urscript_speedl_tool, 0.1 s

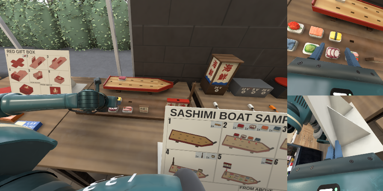R 446 310 81, -88 44 -18, 8 51 85, 3. L -166 382 407, 7 71 71, 100 -1 -10, 66. Base. Head 20 40. Camera 1217, 0 64 77, 100 0 0

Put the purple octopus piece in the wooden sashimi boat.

speedl(in_tool([0.000, 0.000, 0.000, 0.00, 0.00, 0.00]), a=5) # right
rq_move(254) # right
speedl(in_tool([-0.057, 0.001, 0.028, 0.00, 0.00, 0.00]), a=5) # left
rq_move(103) # left
set_base([0.000, 0.000, 0.00])
set_head([0.00, 0.00])
